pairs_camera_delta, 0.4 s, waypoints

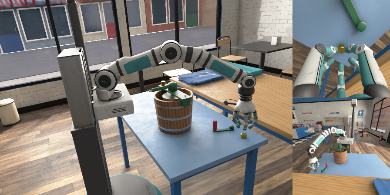R 527 149 1151, 10 93 35, 99 -11 1, 41, tips 0 -28 147, 27 -9 147, 17 23 146, -17 23 146, -27 -9 146. Base. Camera 1412, -10 -92 -37

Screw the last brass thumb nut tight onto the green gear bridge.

position x=+8 y=+32 z=+10 rotation rx=+0.7 ry=-3.0 rz=-0.8 grip=+1 thumb thumb_x=+0 thumb_y=+1 thumb_z=+0 index index_x=+0 index_y=+0 index_z=+0 middle middle_x=+0 middle_y=+0 middle_z=+0 ring ring_x=+0 ring_y=+0 ring_z=+0 little little_x=+0 little_y=+0 little_z=+0 | base forward=+0 left=+0 turn_left=+0.0
